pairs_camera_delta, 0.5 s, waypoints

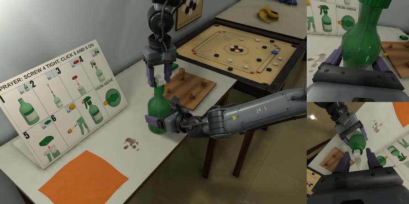R 19 -74 859, 0 78 63, -93 24 -30, 50. L 16 43 961, -63 -17 76, 75 -41 52, 82. Base. Camera 705, 0 -78 -63

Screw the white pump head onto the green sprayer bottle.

R: position x=+0 y=+0 z=+0 rotation rx=+0.0 ry=+0.0 rz=-0.1 | L: position x=+0 y=+0 z=+0 rotation rx=+0.1 ry=+0.1 rz=-0.1 grip=-5 | base forward=+0 left=+0 turn_left=+0.0
